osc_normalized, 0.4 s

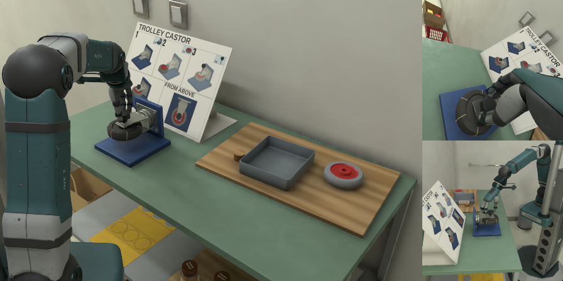R 67 582 984, 0 0 -100, 4 100 0, 43, tips 16 17 124, 22 76 125, 4 75 125. Base. Camera 357 -485 1550, -3 85 -52, 100 4 1

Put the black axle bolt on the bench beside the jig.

[0.004, -0.020, 0.002, 0.024, -0.082, 0.115, 0.05, 0.000, 0.000, 0.000, 0.000, 0.000, 0.000, 0.000, 0.000, 0.000, 0.000, 0.000, 0.000]
